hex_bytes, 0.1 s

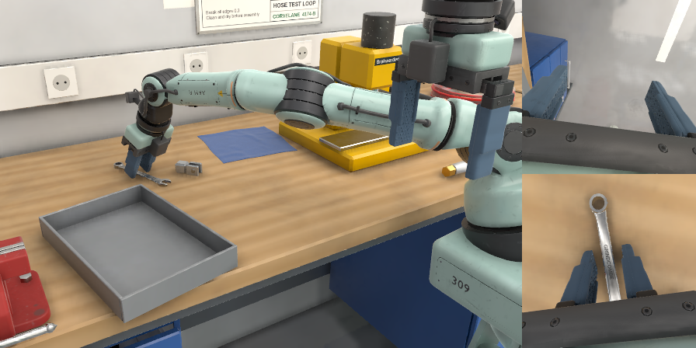R -273 452 1020, -37 88 28, 60 0 80, 32. L 188 197 495, 0 100 0, 52 0 -86, 94. Camera 470, 0 42 91, 100 0 0

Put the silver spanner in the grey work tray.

800800800800800800A9A800800800800800800000
